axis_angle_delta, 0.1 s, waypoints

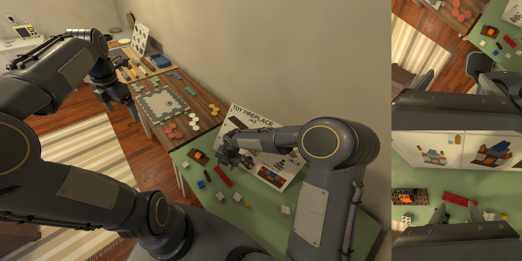R 419 46 85, 1 0 -100, -11 -99 0, 54. L 285 438 401, 0 0 -100, 0 -100 0, 110. Base. Camera 42 35 764, 59 27 -76, 42 -91 0

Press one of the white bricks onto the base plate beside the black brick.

right position: -0.6 -5.8 0.0; rotation: -0.73 0.52 0.44 0.3
left position: 0.0 0.0 0.0; rotation: 0.78 -0.62 -0.01 0.1
base: 0.0 0.0 0.0
